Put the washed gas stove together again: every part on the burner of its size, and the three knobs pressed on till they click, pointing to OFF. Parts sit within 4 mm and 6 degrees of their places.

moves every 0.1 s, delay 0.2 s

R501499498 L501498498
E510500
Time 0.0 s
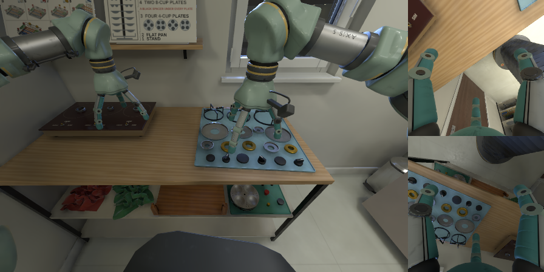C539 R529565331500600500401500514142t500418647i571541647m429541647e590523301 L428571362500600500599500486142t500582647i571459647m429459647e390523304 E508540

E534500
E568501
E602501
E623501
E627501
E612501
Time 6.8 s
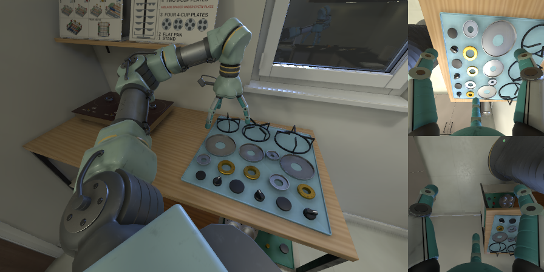C540 R611565217500600500437500577142t500418647i571541647m429541647e616531151 L518576365500600500481500598142t500582647i571459647m429459647e451538360 E550540

B544468444
B538472451
B532477460
B525483469
B516489480
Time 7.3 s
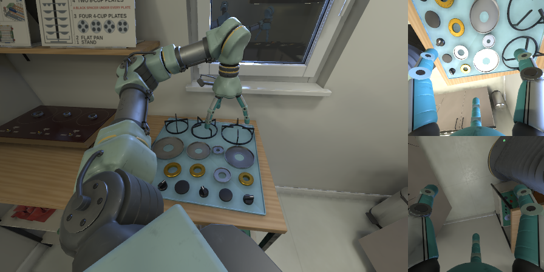C540 R611565217500600500437500577142t500418647i571541647m429541647e615531151 L517576365499600500481500598142t500582647i571459647m429459647e449538360 E550540

B507494490
hold
hold
hold
hold
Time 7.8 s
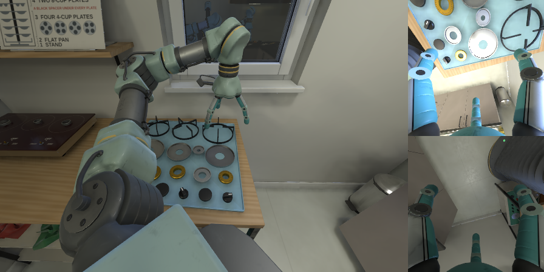C540 R611565217500600500437500577142t500418647i571541647m429541647e615531152 L517576365499600500481500598142t500582647i571459647m429459647e449538361 E550540

hold
hold
hold
hold
hold
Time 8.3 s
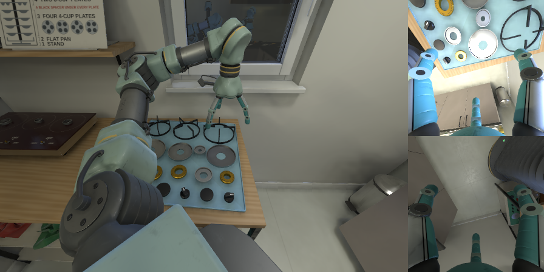C540 R612565218500600500437500577142t500418647i571541647m429541647e616531152 L518576365499600500481500598142t500582647i571459647m429459647e451538361 E550540

hold
hold
hold
hold
hold
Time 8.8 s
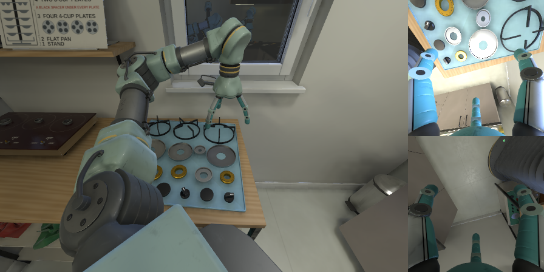C540 R612565218500600500437500577142t500418647i571541647m429541647e616531152 L518576365500600500481500598142t500582647i571459647m429459647e451538361 E550540

Lt500503499i503498499m497498499
Lt500512493i510494494m490494494
Lt500521486i518489487m482489487
Lt500524483i521488484m479488484
Lt500518486i516491487m484491487
Lt500509492
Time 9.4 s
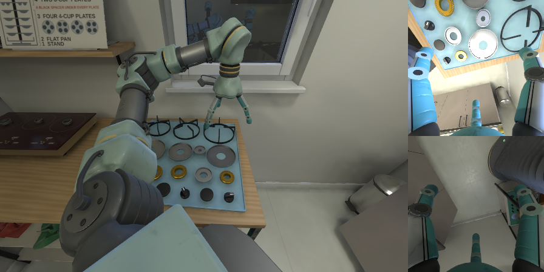C540 R611565218500600500437500577142t500418647i571541647m429541647e616531152 L518576365500600500481500598142t500593641i579454642m421454642e451538361 E550540

Lt500502497i504498496m496498496
hold
L499499499
L499506500500498500500
L500515502500495500500
L500534506500489500500
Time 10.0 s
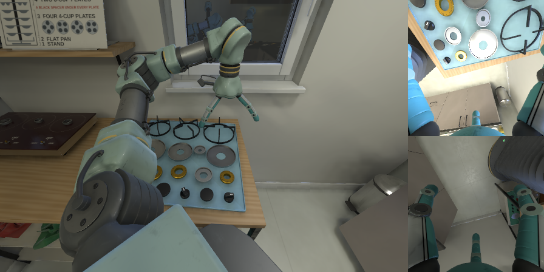C540 R611565218500600500437500577142t500418647i571541647m429541647e616531152 L518576365500600500481500598142t500609627i596445629m404445629e451538361 E550540

L501552509500483500500t500497502i497501502m503501502
L502569512500477500500t500489509i489506508m511506508
L502578514500473500500t500488510i488507509m512507509
L502580514500471499500t500488509i489507508m511507508
L501577513501470499500t500488509i491505507m509505507
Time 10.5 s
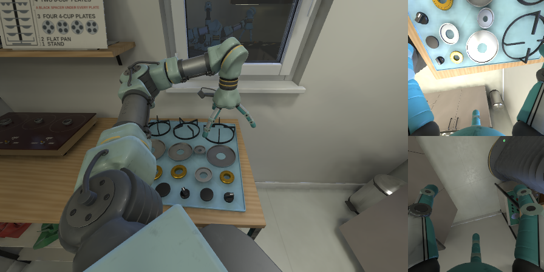C540 R612565218500600500437500577142t500418647i571541647m429541647e616531152 L518589367499600500467500595142t500606630i592446631m408446631e450546362 E550540

L501568511501471499500t500494504i495503504m505503504
L501558509501473499500i496502503m504502503
L501545507500478499500t500497502i496502503m504502503
L500534505500484500500t500495502i490506505m510506505
L500521503500490500500t500501500i499501501m501501501
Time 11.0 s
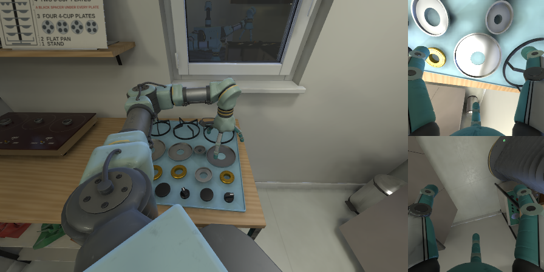C540 R611565217500600500437500577142t500418647i571541647m429541647e616531152 L519617372500600500435500576142t500591641i580454641m420454641e449560362 E550540

L500512501t500495502i492505504m508505504
Lt500484506i478513507m522513507
Lt500498501i498501501m502501501
Lt500504499i508496497m492496497
Lt500510496
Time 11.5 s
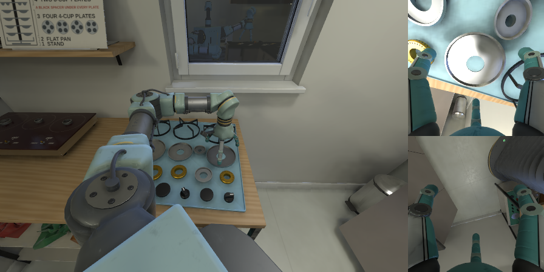C540 R611565217500600500437500577142t500418647i571541647m429541647e616531152 L519627374500600500425500566142t500584644i569460646m431460646e450564362 E550540

hold
Li503498498m497498498
hold
hold
L499499499
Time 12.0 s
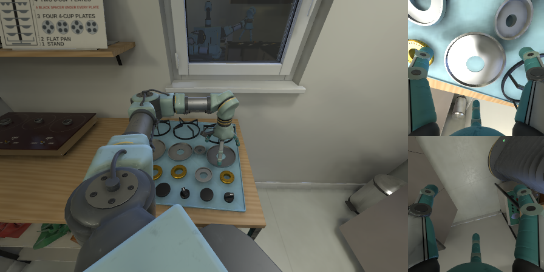C540 R611565217500600500437500577142t500418647i571541647m429541647e616531152 L519627374500600500424500566142t500589643i577456643m423456643e450564362 E550540

L499502499
L499507498
L498515497
L498521497
L498524497
L499523497t500495503i496502502m504502502
L499517498t500494504i495502503m505502503
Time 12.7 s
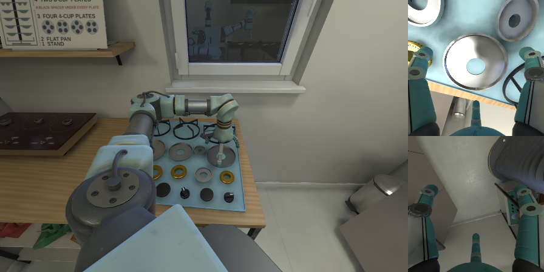C540 R611565217500600500437500577142t500418647i571541647m429541647e616531152 L519630374500600500424500566142t500589643i577456643m423456643e450566362 E550540

L500511499t500495503i496502503m504502503
Lt500498501i496502502m504502502
L500502499t500489503i485509505m515509505
Lt500479505i472516507m528516507
Lt500472506i464521507m536521507
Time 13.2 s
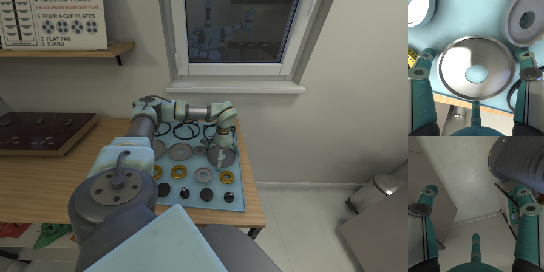C540 R611565218500600500437500577142t500418647i571541647m429541647e616531152 L519637373500600500424500565142t500584646i573458645m427458645e450569362 E550540

Lt500473505i464521505m535520505
Lt500472504i463521504m536521504
L498504500500500500500
hold
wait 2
L498498499
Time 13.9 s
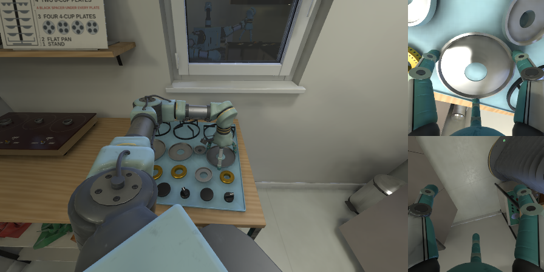C539 R612565218500600500437500577142t500418647i571541647m429541647e616531153 L519636374500600500424500565138t500577648i567461648m434462648e450569362 E550540

L498492499
L497478500
L494463502
L485449508500499500500
L474444515
L458449526501497501500
L443459536501496502500
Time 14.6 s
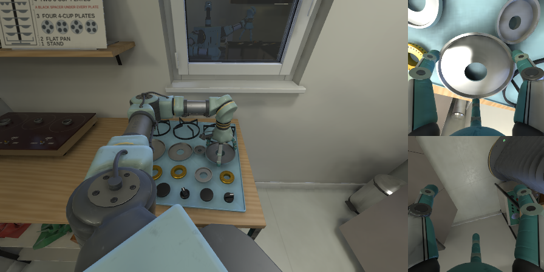C540 R611565217500600500437500577142t500418647i571541647m429541647e616531152 L518629374500600500424500565137t500577648i567461648m434462648e448565361 E550540

L432472544502494503500
L425482548502493504500
L422489550502492504500
L420492550503492505500
L420494550503491505500
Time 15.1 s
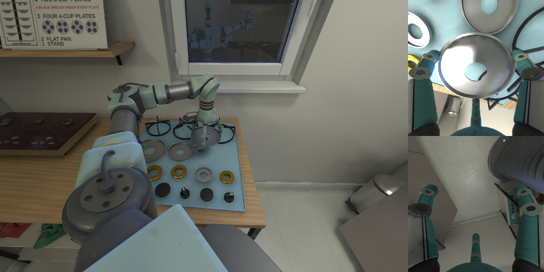C540 R612565217500600500437500577142t500418647i571541647m429541647e616531152 L498614387498600501421498561137t500577648i567461648m434462648e435558358 E550540

L420494550504492505500
L420494550503492504500
L422494549503493504500
L428494545503494503500
L437495538
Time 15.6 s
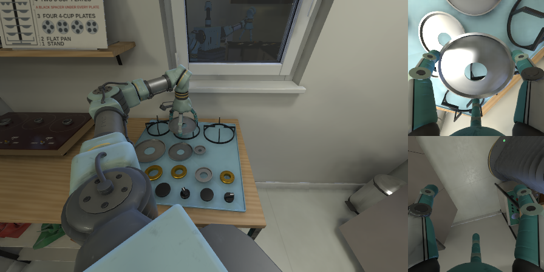C540 R612565218500600500437500577142t500418647i571541647m429541647e616531152 L469612407492600504415491552137t500577648i567461648m434462648e425557353 E550540

L454495528
L470496517
L485497508
hold
hold
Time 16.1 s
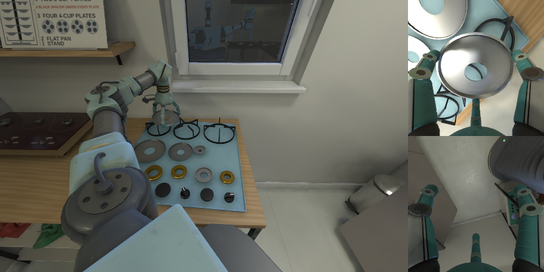C540 R612565218500600500437500577142t500418647i571541647m429541647e617531152 L446611421490599505413488548137t500577648i567461648m434462648e425556353 E550540

hold
L500498499i464522503m536520503
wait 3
B497502499
B492506498
B485511497
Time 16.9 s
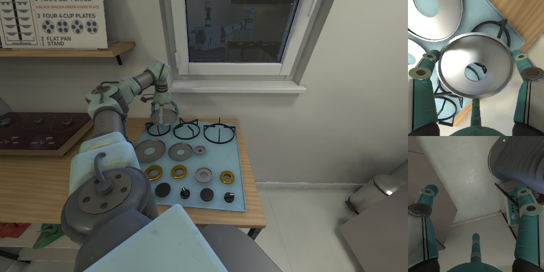C540 R612565218500600500437500577142t500418647i571541647m429541647e617531152 L445611422489599506413488548137t500577648i567461648m434462648e425556353 E550540

B478516496
B471520494
B466524492
B461528491
B456532491
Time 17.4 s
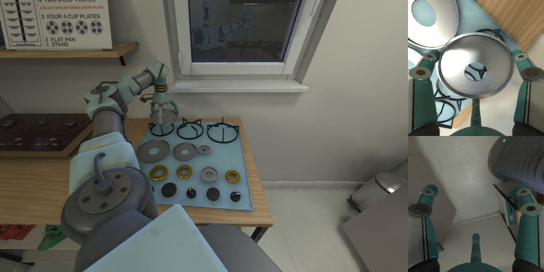C540 R611565217500600500437500577142t500418647i571541647m429541647e615531151 L444610422489599506413487548137t500577648i567461648m434462648e423556353 E550540

B451536490
B447539489
B444541488
B441543487
B438545487
